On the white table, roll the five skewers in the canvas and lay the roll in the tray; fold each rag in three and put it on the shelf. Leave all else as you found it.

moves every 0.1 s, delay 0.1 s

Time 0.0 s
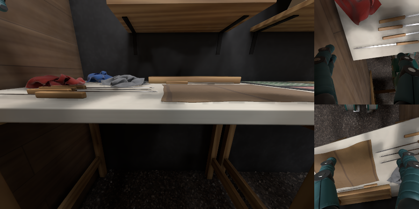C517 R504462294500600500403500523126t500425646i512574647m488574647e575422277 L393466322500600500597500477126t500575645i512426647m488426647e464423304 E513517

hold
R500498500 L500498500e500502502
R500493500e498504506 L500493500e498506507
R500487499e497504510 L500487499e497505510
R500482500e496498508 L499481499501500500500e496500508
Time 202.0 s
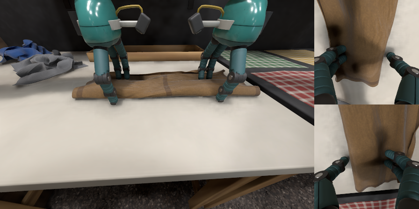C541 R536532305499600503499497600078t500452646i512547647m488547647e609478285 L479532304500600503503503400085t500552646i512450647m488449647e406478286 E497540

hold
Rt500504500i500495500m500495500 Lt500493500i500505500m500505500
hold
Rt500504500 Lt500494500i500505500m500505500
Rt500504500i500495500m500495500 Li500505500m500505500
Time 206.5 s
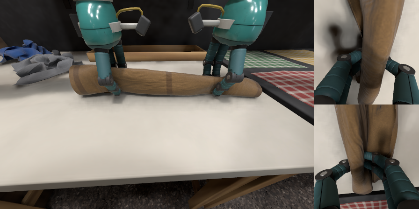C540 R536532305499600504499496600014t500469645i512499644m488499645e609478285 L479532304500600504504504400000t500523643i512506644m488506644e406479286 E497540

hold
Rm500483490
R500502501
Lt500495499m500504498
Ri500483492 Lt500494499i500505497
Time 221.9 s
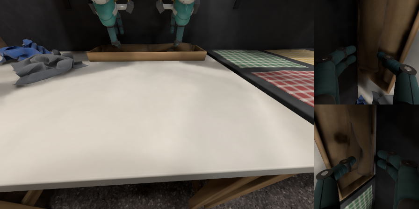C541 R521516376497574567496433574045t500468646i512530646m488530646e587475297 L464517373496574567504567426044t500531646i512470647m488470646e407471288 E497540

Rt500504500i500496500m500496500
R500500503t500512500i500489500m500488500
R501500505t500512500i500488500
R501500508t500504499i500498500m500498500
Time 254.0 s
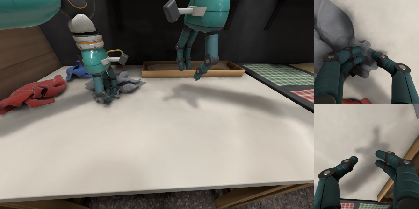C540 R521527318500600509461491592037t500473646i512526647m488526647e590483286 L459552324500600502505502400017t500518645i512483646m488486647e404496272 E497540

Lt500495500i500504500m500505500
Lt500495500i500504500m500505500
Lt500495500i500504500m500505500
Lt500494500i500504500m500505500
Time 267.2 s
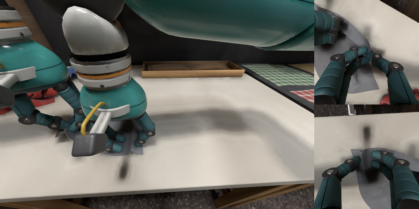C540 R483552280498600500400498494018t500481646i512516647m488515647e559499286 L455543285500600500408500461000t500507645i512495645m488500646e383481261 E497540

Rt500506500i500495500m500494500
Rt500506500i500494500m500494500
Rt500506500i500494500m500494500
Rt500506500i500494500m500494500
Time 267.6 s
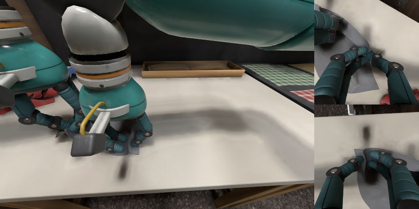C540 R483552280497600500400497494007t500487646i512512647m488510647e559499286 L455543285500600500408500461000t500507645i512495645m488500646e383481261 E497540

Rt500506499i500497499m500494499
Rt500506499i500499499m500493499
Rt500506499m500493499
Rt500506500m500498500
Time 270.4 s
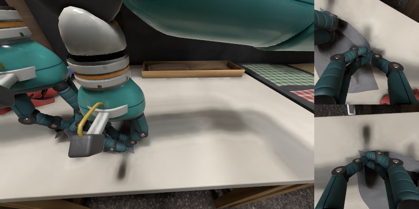C540 R482552280498600500400498494000t500495645i512505645m488506647e559499286 L455543285500600500408500461000t500507645i512495645m488500646e383481261 E497540

R504492501500501500500 L500494500500504500500
R506481504499501502500 L500489501500506498500
R509473505499501503500 L501485501499509496500
R512470506498500504500 L502481500499510495500
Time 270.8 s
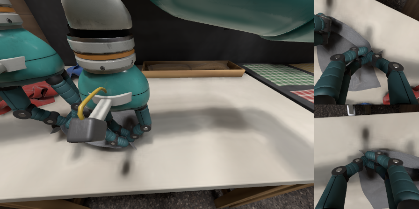C540 R485544281495600499400495495000t500495645i512505645m488506647e562496287 L455538285503600500405503470000t500507645i512495645m488500646e382478261 E497540

R512471506498500505500 L502480501499509494500
R512471506498500506500 L503479502499509493500
R512471506498500506500 L504478502499509493500
R513471506497500506500 L506477502500506493500
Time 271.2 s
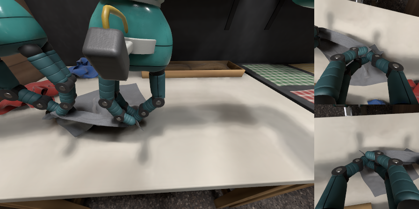C540 R491530284485599496401485496000t500496645i512505645m488506647e571491288 L457527285515599497402514484000t500507645i512495645m488499646e380474259 E497540

R513471506497500506500 L508476502499503493500
R513472505498500506500 L509474503499503493500
R513472506498501506500 L508473503499503493500
R513471506497501507500 L508473503499502493500
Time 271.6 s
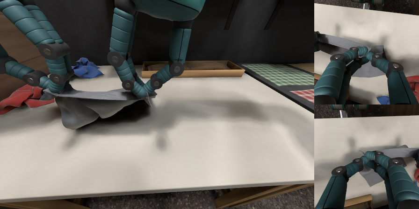C540 R496518286476597493403476497000t500496645i512505645m488506647e580487288 L461517286524597495403523488000t500507645i512495645m488499646e379470259 E497540

R512471505497500507500 L508474503499502492500
R512471505498500506500 L509473503499502492500
R512472505498501506500 L509473503499502493500
R512472504498501506500 L510473502499502493500e503490504
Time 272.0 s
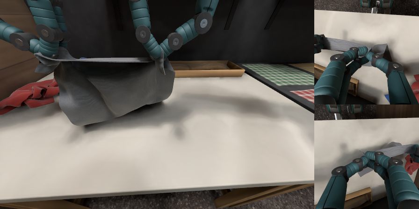C540 R501504289465593490406465499000t500496645i512505645m488506647e588483286 L466504287535593493407534490000t500507645i512495645m488499646e380467260 E497540

R513472503497500506500 L511473502499502493500
R515472502497500506500 L512472501499501493500
R515472501498501506500 L512472500498500494500
R514471500498501506500 L513471500498499494500
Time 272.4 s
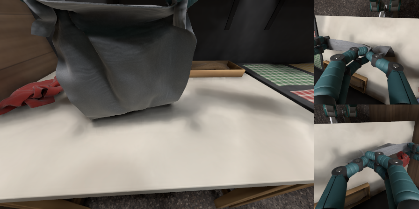C540 R507492289457590487410457501000t500496645i512505645m488506647e595479284 L471492288543590491410542490000t500507645i512494645m488499646e382463262 E497540

R514471500498501506500 L513471500498499494500
R515472501498501506500 L513471500499499493500
R515472501497501506500 L513472499499499493500
R514471500497501506500 L513471499498499494500
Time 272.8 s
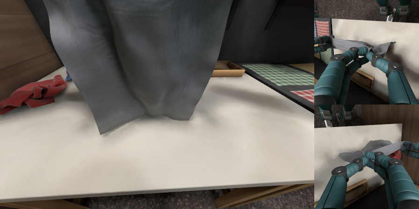C540 R513480290449585485414449504000t500496645i512505644m488506647e600475282 L477480288552585490415551488000t500507645i512495645m488500646e385460265 E497540

R513472499498500506500 L512473500498500494500
R511479500499500504500 L510479500499500495500
R507487500499500502500 L506486500499499497500
R503494500499500501500 L503493500
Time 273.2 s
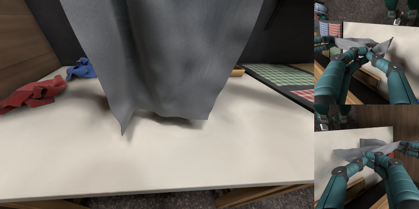C540 R518470289444581483417444506000t500496645i512505644m488505647e603472280 L482470288557581489418556486000t500507645i512495645m488500646e387457267 E497540

R501498500 L501498500500500499500
hold
hold
hold
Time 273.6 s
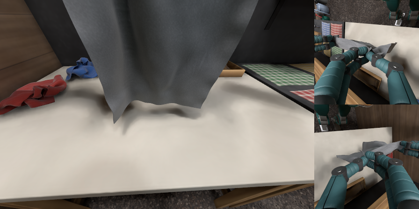C540 R518469289443581483418444506000t500495645i512505644m488505647e604472280 L482469288558581489419557486000t500507645i512495645m488500646e387457267 E497540

hold
hold
hold
hold
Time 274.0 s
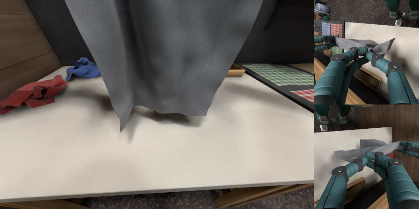C540 R518469289443581483418444506000t500495645i512505644m488505647e604472280 L482470288558581489419557486000t500507645i512495645m488500646e387457267 E497540

hold
hold
hold
hold
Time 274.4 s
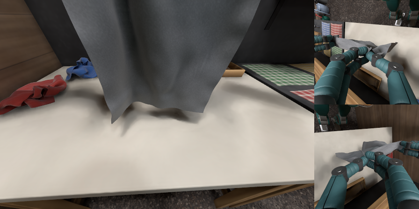C540 R518469289443581483418444506000t500495645i512505644m488505647e604472280 L482470288558581489419557486000t500507645i512495645m488500646e387457267 E497540

hold
E500498
E503483
E508459
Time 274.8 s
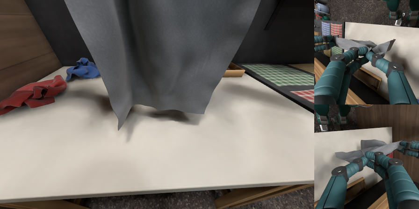C540 R518469289443581483418444506000t500495645i512505644m488505647e604472280 L482470288558581489419557486000t500507645i512495645m488500646e387457267 E497539

E512441
E511444
hold
hold
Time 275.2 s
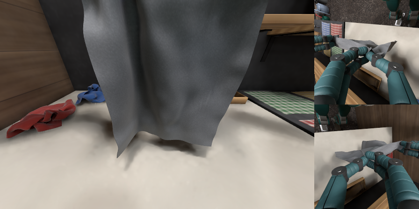C528 R525476284443581485418444508000t500495645i512505644m488505647e610479272 L489477283558581487418557488000t500507645i512495645m488500646e394464266 E500526

hold
hold
hold
hold
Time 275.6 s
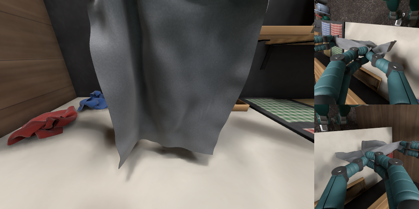C525 R523475287443581485418444509000t500495645i512505644m488505647e608478275 L487475287558581486418557489000t500507645i512495645m488500646e391463271 E500525

hold
hold
hold
hold
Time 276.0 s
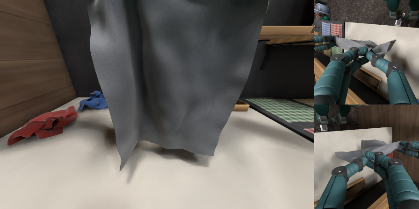C525 R523475287443581485418444509000t500495645i512505644m488505647e608478275 L487475287558581486418557489000t500507645i512495645m488500646e391463271 E500525

hold
hold
hold
hold
hold
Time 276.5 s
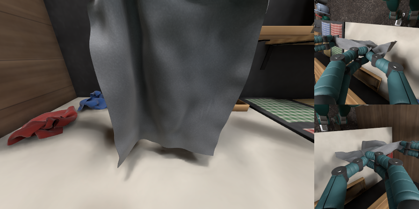C525 R523475287443581485418444509000t500495645i512505644m488505647e608478275 L487475287558581486418557489000t500507645i512495645m488500646e391463271 E500525

hold
hold
hold
hold
hold
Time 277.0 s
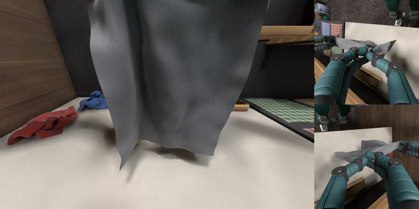C525 R523475287443581485418444509000t500495645i512505644m488505647e608478275 L487475287558581486418557489000t500507645i512495645m488500646e391463271 E500525

hold
hold
R500503497 L500503496
R500506492 L500506492
R501510486499500500500 L500510486499500500500
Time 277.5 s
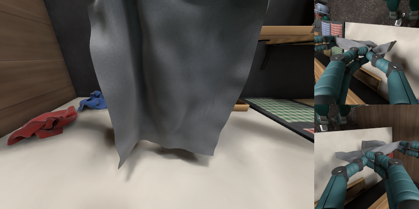C525 R523476286443581485418444509000t500495645i512505644m488505647e609479274 L487476286558581486418556489000t500507645i512495645m488500646e391463270 E500525

R501513482498500500500 L500513482498500500500e492503493
R501516482497500500500 L500516483498500500500
R501518485 L500518485498501500500
R500519493499500499500 L500520493499501501500
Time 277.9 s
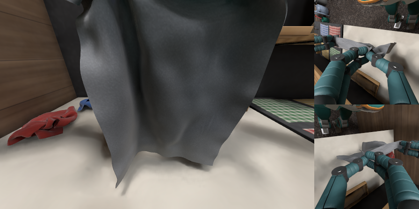C525 R523483278443580483418444511000t500496645i512505644m488505647e612483271 L487483278557580484418556488000t500507645i512495645m488500646e388466267 E500525

R500519501500500498500 L500519501500500502500
R500519509502499497500 L499518509502500503500
R500517515504499497500 L500517515504501503500
R500514519505500497500 L500515519505501503500
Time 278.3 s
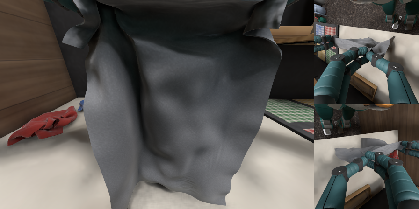C525 R523491282446583485416447509000t500496645i512505644m488505647e612487270 L487491281554583486416553490000t500507645i512495645m488500646e388469268 E500525

R500514521505500497500 L500514521505501503500
R500514521505499497500 L500514521505500503500
R500514521505500497500 L500514521505500503500
R500515521505500497500 L500515521505500504500
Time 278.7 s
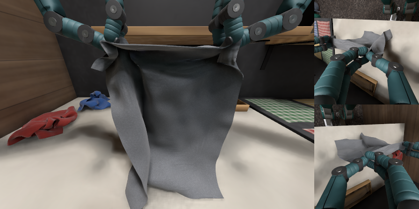C525 R523497291450586490414450505000t500496645i512505644m488506647e610488271 L487498291550586491414550494000t500507645i512495645m488500646e391471270 E500525

R500516520505500497500 L500515520506500504500
R501516520506500496500 L500516519506500503500
R501516519506500496500 L499516519506500503500
R500516519506501497500 L499516519506500503500
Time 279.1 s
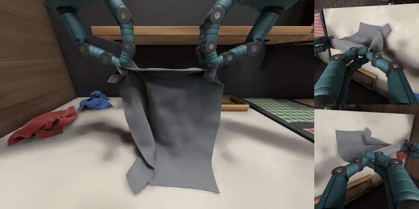C525 R523505300454589497411454500000t500496645i512505644m488506647e608490272 L487505299546589499411546498000t500507645i512494645m488500646e393474272 E500525

R500516519506501497500 L500516519506500503500
R501516519506500497500 L500517520506500504500
R501517519506500497500 L500517520506500504500e505501504
R500517519506500496500 L500516519506499503500
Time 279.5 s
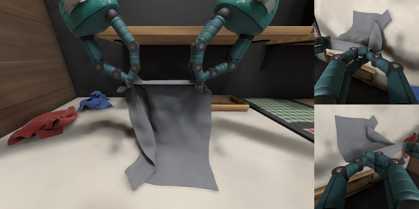C525 R523512309458591506409458497000t500496645i512505645m488506647e607492272 L487512308541591506409541502000t500507645i512494645m488500646e396475274 E500525

R500517519506500496500 L499516519506499503500
R500516520506501497500 L499516519506500503500
R501517520505501497500 L500517519506500503500
R501517519506501497500 L500517519506499503500
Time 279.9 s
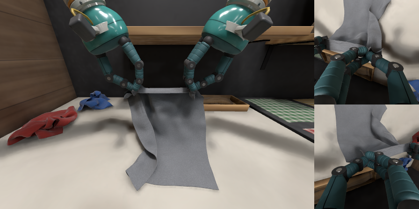C525 R523517317463592513407463494000t500496645i512505645m488506647e604491272 L487517317537592514407537505000t500507645i512494645m488500646e398475276 E500525

R500517519506501497500 L499517519505499503500
R500517518506501497500 L499518519505499503500
R501517518506501497500 L500518519506499503500
R501518519505501497500 L500517518506499503500
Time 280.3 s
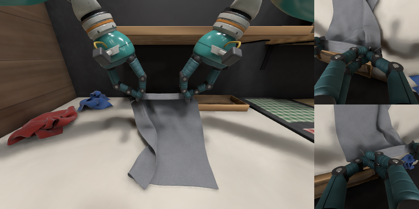C525 R523526325466592521406467492000t500496645i512505645m488506647e602496274 L486526325533592521406532506000t500507645i512494645m488500646e402481277 E500525

R500518519505501497500 L500517518506499503500
R500517519506501497500 L499518519506499503500
R500517519506501497500 L500517519506499503500
R500517519506501497500 L499517519506499503500
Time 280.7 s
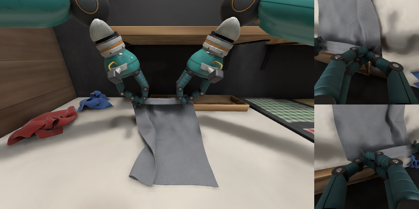C525 R523534333471591528404472491000t500496645i512505645m488506647e599498275 L486534333528591529404527507000t500507645i512494645m488500646e405484279 E500525

R501516518506501497500 L500517518505499503500
R501513514504501498500 L499513514504499503500
R501509509503501498500 L500508509503500502500
R500504504502501499500 L499504505
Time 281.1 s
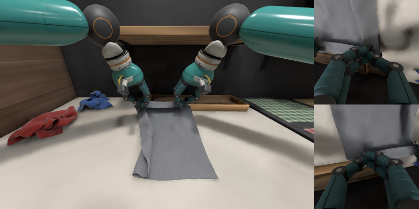C525 R523540340475590535403477490000t500496645i512505645m488506647e597500275 L486540340524590536403523508000t500507645i512495645m488500646e409486280 E500525

R500501501
hold
hold
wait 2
R500499498499500500500 L500500497499499500500
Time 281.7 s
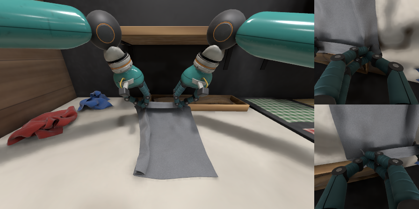C525 R523541341475590536403477490000t500496645i512505645m488506647e596501275 L486541341524590536403522508000t500507645i512495645m488500646e409487280 E500525

R500499495498500499500 L499500494498499500500
R500500491496501499500 L499499491496500501500
R500500487495501498500 L499499488495500502500
R500500486494500498500 L499500486494500502500
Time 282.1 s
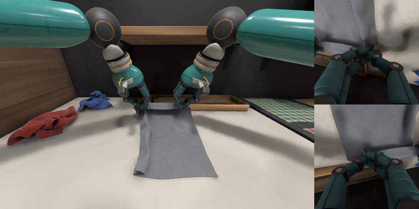C525 R523541337477592532403478492000t500496645i512505645m488506647e596500276 L486541337522592532403521507000t500507645i512495645m488500646e409486280 E500525

R500501486494500498500 L499501486494499502500
R499502487494501498500 L499502487494499502500
R500504487494501497500 L499504487494500503500
R500506488494501496500 L500506488494500504500
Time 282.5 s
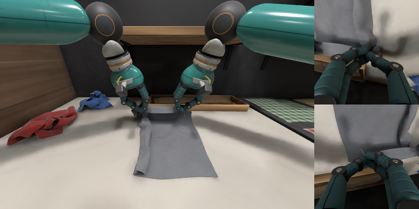C525 R522542330481596522402482495000t500496645i512505645m488506647e595500276 L486543330518596522402518504000t500507645i512495645m488500646e409486280 E500525

R500507488494501496500 L501507488494499504500
R500508488494501496500 L500507488494499504500
R500508488494501495500 L500508488495499504500
R500509490494501495500 L500509489495499505500
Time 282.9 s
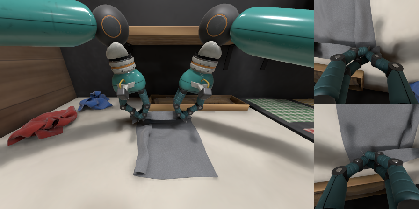C525 R522546325488598514401488497000t500496645i512505645m488506647e593500277 L486546324512598515401512501000t500506645i512495645m488499647e412486281 E500525

R500510491495501495500 L500510490495499505500
R500511491496501495500 L500511492495500505500e508499503
R500512492496500495500 L500512492495500505500
R500513493496500495500 L500513492496500505500
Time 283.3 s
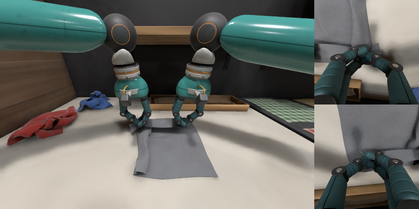C525 R522550321494599508400494499000t500496645i512505645m488506647e590501278 L486550321505600508400506500000t500506644i512495645m488499647e416487283 E500525

R500513493496501495500 L500513493496499504500
R501510495497501496500 L500510495497499503500
R501506497498500498500 L499506497498500503500
R501503498 Lt500478487
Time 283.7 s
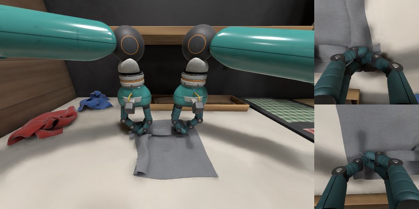C525 R522554319499600504400499499000t500496645i512505645m488506647e587502279 L486554318500600504400500499000t500506644i512495645m488499647e419488283 E500525

R501502499
hold
hold
R501501500 L500501500
R502502499499500500500 L500501499
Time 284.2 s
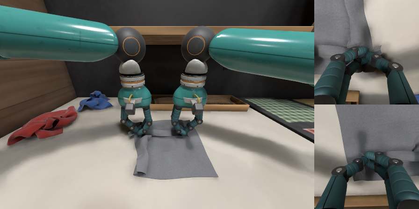C525 R522554318499600503400499499000t500496645i512505645m488506647e587503278 L486555318500600503400500499000t500506644i512495645m488499647e419489283 E500525

R502503497 L499502498499500499500
R502503497499500501500 L499502497
R501504497 L499502497499500498500
R501504496499500501500 L499502497
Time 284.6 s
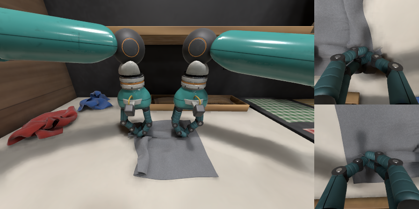C525 R522556317498600502400498499000t500496645i512505645m488506647e588503278 L486555317502600502400502499000t500506644i512494645m488499647e418489283 E500525

R501503496498500501500 L499503496499500499500
R502503496 L499503496499500499500
R502503497499501501500 L499502498499500499500
R501503498 L499501499
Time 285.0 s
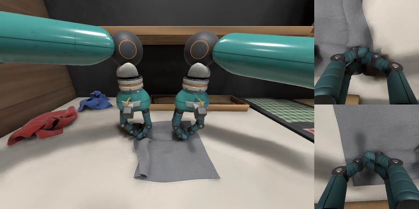C525 R523556315496600500400496499000t500496645i512505645m488506647e589504277 L486556316503600501400503499000t500506644i512495645m488499647e417490282 E500525

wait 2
R501502500
hold
Rt500522486i500487493m500478488 Lt500479487i500515492m500520489
R502502500t500512492i500494497m500488493 L498501500t500489493i500507496m500509494
R503502500t500492499i500510501m500506498 L497501500500500499500t500508499i500490500m500489499
R504502500t500478501i500520502m500518499 L496500500t500522502i500479502m500477500
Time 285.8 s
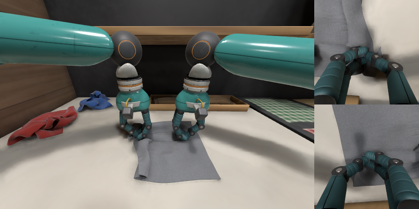C525 R523557315496600500400496500000t500495644i512506644m488507646e590505277 L485557315504600500400504499000t500505643i512495644m488498646e416490282 E500525

Rt500476501i500522502m500521500 L498499500t500525503i500476503m500477501
R501500500m500519501 L499500500t500520502m500478501
R502500500t500490501i500507501m500510501 L498501500t500508500m500489500
R503500500m500503500 L497500500500500499500t500502500i500498500m500495500
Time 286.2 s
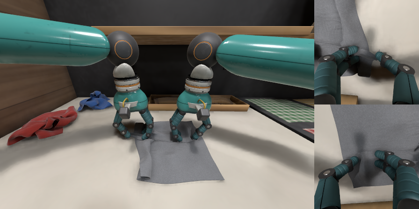C525 R524557315496600500400496500038t500472645i512527647m488528647e590505276 L484556315504600500400504499041t500530646i512472647m488472647e415490281 E500525

Rt500497501m500499500 L497500500t500499500
R502500500t500501500i500498500m500498500
R503500500t500506499i500495499m500495499 L498500500
R503500500t500509498i500493498m500494499 L497500500500500499500
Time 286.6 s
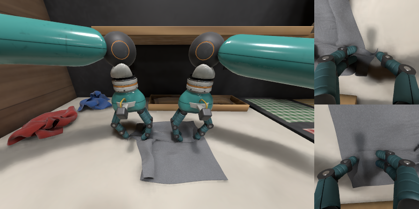C525 R525555315496600500400496500033t500474645i512524646m488525646e591502275 L483554315505600500400505499040t500529646i512472647m488472647e414488281 E500525

R502500500t500507499i500495499 L497500500
R502500500t500503500 L498501500
R502500500t500494501i500505501m500504501 L498500500
R502501500m500505501 L497500500
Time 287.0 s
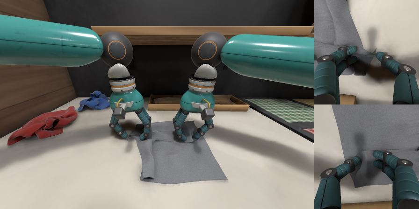C525 R526555315496600500400496500030t500476645i512523646m488523646e592502275 L482554315506600500400506499040t500529646i512472647m488472647e412488280 E500525

R502500500 L497500500500500499500
R502500500
R502500500 L498500500
hold
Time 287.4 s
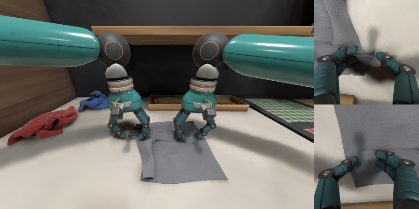C525 R527555315496600500400496500036t500473645i512526646m488526647e592502274 L481554315507600500400507499040t500529646i512472647m488472647e411488280 E500525

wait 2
R500499500 L499499500
R501496500500500499500 L499496500500500501500
R501492499 L499492499500500502500
R500490498500500499500 L499490498500500503500
